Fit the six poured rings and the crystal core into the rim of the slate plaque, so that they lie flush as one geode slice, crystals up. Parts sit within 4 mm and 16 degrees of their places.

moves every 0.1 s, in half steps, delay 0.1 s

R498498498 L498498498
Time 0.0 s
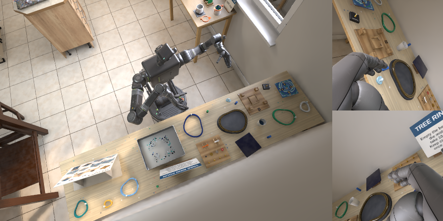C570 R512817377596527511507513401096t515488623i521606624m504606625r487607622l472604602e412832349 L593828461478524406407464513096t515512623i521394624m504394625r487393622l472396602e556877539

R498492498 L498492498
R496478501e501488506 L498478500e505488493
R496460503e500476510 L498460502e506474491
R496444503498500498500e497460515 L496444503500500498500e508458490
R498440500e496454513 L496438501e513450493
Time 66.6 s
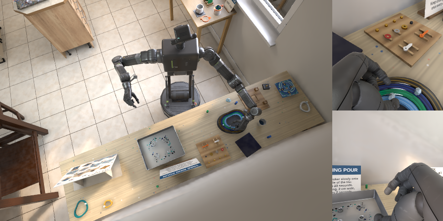C570 R416812370547571447477452415022t515519625i516570626m506543574r490540566l479539560e369830477 L611879344438577515513491599015t515474625i515431626m506457570r490459562l478460556e617847431

R393480503498488523500t500500499i500499500 L463426572475488497500t500499500m500500502r500500502e547520623
R390484501499486525500t499503500i499500500 L453434583473486495500m500500502l500500502e536522631
R392484501499486525500t501515497i501487496m500500498r500500498l500500499 L448432588471486496500m500500502r500500502
R408486500498488521500t500499500i499500500m500500499r500500499 L445434590469486496500l500500501
R434492499499492515500t500500501m500501500r500501500l500500501 L446438588469484496500m500499501
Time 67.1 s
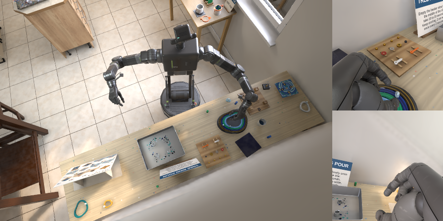C570 R391806371539578451495448415012t515527624i515565625m506543574r490540566l479539559e369829477 L602860359441581493503510599013t515473625i515433626m506457573r490459565l479461559e627851459

R467496498r500500501l500500501 L446450576469480498500
R489498498499500504500t500500501m500500501 L450468557471476500500
Ri500501500 L455496529476470503500m500500501
L463516507480468504500
L472526493485474505500
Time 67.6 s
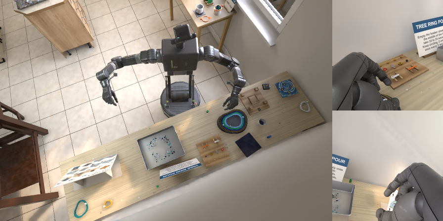C570 R382805371535580451502447415013t515527625i515566625m506544574r490540566l479539560e368828475 L590850374447577463486534593013t515473625i515433626m506456574r490459566l479461559e620861482

L482520489491482504500
L492512491496490503500
hold
hold
L502500500500500500500
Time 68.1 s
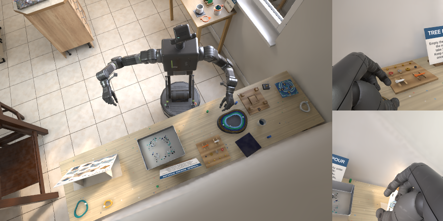C570 R382805371535580451502447415013t515527625i515566625m506543574r490540566l479539560e368828475 L586854373452572451472540587013t515473625i515433626m507457574r490459566l479461559e611869485

hold
hold
hold
L501500496
L503502495
L503502495
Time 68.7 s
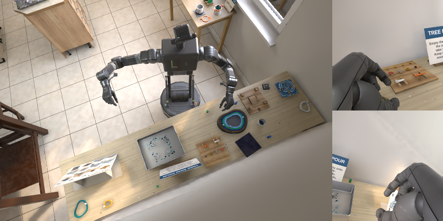C570 R382805371535580451502447415013t515527625i515566625m506543574r490540566l479539560e368828475 L586854373452572451472541587013t515473625i515433626m507457574r490459566l479461559e610870485

hold
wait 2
B499498501
B498494504
B495488508
B493482512
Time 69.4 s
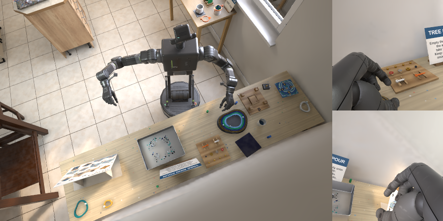C570 R382805371535580451502447415013t515527625i515566625m506543574r490540566l479539560e367828475 L586854373452572450471540587013t515473625i515433626m507457574r490459566l479461559e610870486

B490475516
B489470520
B487464523
L498498498 B485459526
B483454529
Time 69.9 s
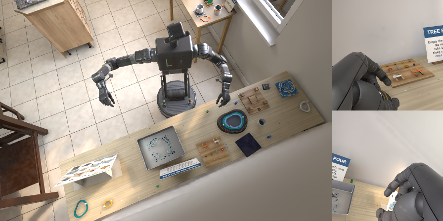C570 R375805369538580453507447416013t515527625i515566625m506543574r490540566l479539560e354828472 L579854383455572448466541585013t515473625i515433626m507457574r490459566l479461559e596869497

B481450533
B480445536
B479441538
B478438540
B477436542
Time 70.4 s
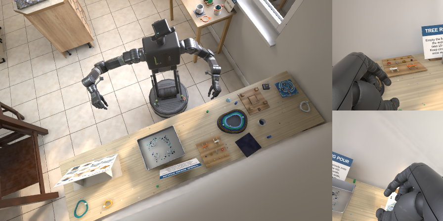C570 R363805363543580458517447417013t515527625i515566625m506543574r490540566l479539560e329828463 L563854402461572443456541580013t515473625i515433626m507457574r490459566l479461559e566869516

R501500496 B476432544
B475430545
B475430545
B475429546
B475428547
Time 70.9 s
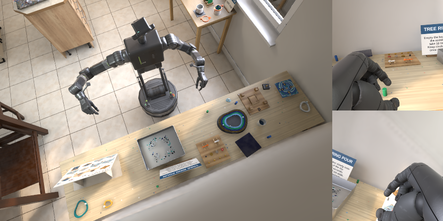C570 R346805353550580465530447421013t515527625i515566625m506543574r490540566l479539560e299828447 L539854422471572437445541573013t515473625i515433626m507457574r490459566l479461559e525869536

B475428547
B475429546
B475429545
B476432544
B477434543
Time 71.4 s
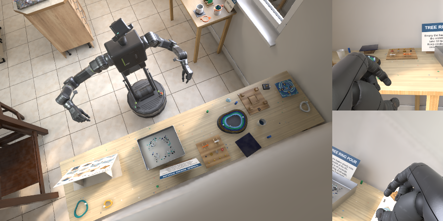C570 R332805340555580474542447427013t515527625i515566625m506543574r490540566l479539560e270827425 L510854440481572433434541563013t515473625i515433626m507457574r490459566l479461559e478870550

B477437541
B478440539
B480444536
B482448534
B483453531
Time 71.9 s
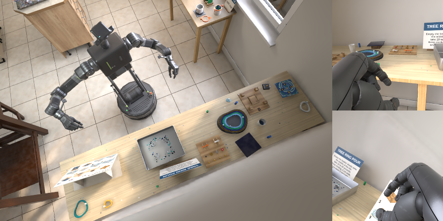C570 R321805327558580482552447433013t515527625i515566625m506543574r490540566l479539560e248827402 L483854452491572431425541552013t515473625i515433626m507457574r490459566l479461559e436869556

B484458528
B486463524
B488468520
B490474517
B492480513
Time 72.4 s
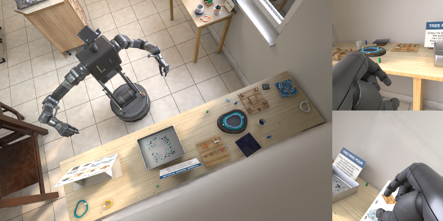C570 R315805318559580488558447439013t515527625i515566625m506543574r490540566l479539560e235827385 L465854457498572431421541545013t515473625i515433626m507457574r490459566l479461559e407869556

B494485510
B497492505
B498496503
B498496503
B496491506
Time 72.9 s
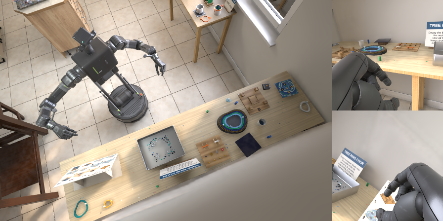C570 R313805314560580490560447441013t515527625i515566625m506543574r490540566l479539560e231827380 L458854458500572431419541543013t515473625i515433626m507457574r490459566l479461559e398869556

B494484510
B492478514
B490472517
B487467521
B485461525
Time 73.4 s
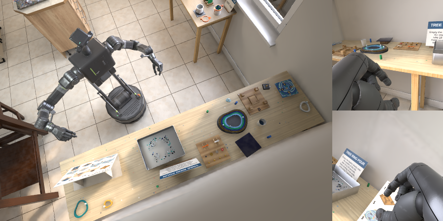C570 R312805311560580492563447443013t515527625i515566625m506543574r490540566l479539560e226828373 L451854460502572431418541540013t515473625i515433626m507457574r490459566l479461559e387869555

B484457528
B483452531
B481448533
B480444536
B479440538
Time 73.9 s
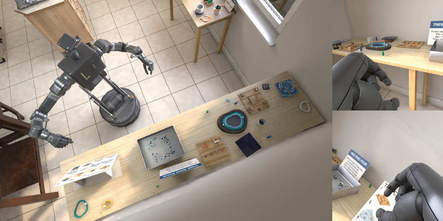C570 R307805300560580498568447450013t515527625i515566625m506543574r490540566l479539560e215828352 L430854462509572431414541531013t515473625i515433626m507457574r490459566l479461559e356869550

B478438540
B476434543
B476432544
B476430545
B476430545
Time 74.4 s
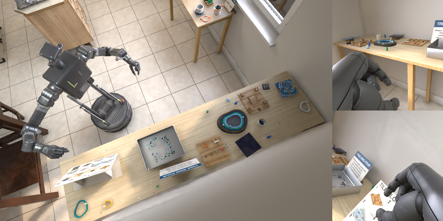C570 R302805283560580507575447460013t515527625i515566625m506543574r490540566l479539560e204828322 L400854462519572433410541518013t515473625i515433626m507457574r490459566l479461559e315869538

B475429546
B475429545
B475429545
B475430545
B476431545
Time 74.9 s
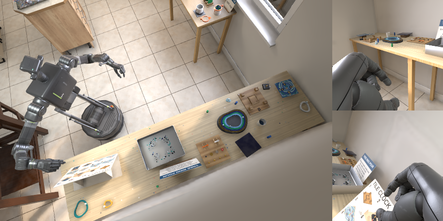C570 R298805264558580516580447472013t515527625i515566625m506543574r490540566l479539560e196827287 L368854456530572437409541504013t515473625i515433626m507457574r490459566l479461559e271870518

B476433543
B477436540
B478438539
B480443537
B481446535
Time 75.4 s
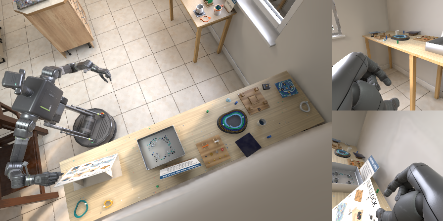C570 R299805245555580525583447485013t515527625i515566625m506543574r490540566l479539560e194827253 L338854446539572443409541490013t515473625i515433626m507457574r490459566l479461559e233870492

B482451532
B483455529
B485460526
B487464523
B489470519
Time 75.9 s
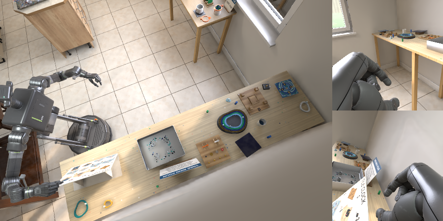C570 R301805232552580531585447494013t515527625i515566625m506543574r490540566l479539560e196827228 L318854436545572447411541480013t515473625i515433626m507457574r490459566l479461559e208869470

B491476515
B493482512
B495488508
B497494504
hold
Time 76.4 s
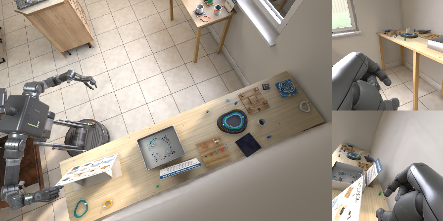C570 R303805226550580534585447499013t515527625i515566625m506543574r490540566l479539560e198827216 L308854430548572450412541475013t515473625i515433626m507457574r490459566l479461559e197869459

hold
hold
hold
hold
hold
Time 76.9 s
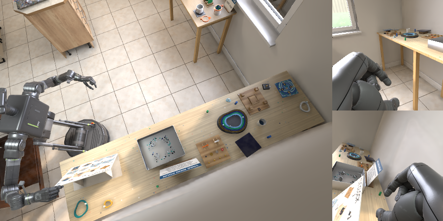C570 R303805226550580534585447499013t515527625i515566625m506543574r490540566l479539560e198828216 L308854430548572450412541475013t515473625i515433626m507457574r490459566l479461559e197869459

hold
hold
hold
Re509510502
Re513516504
Re522524506
